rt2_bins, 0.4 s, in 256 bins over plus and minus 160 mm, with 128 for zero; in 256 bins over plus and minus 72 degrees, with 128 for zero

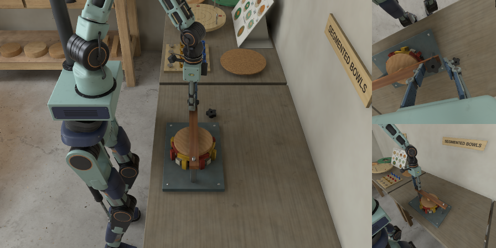R 386 18 166, 1 0 -100, 13 99 0, 58. Base. Camera 366 -1033 1042, -1 72 -69, 100 0 0

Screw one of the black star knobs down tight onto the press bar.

0 129 127 129 128 128 167 148 128 128 128
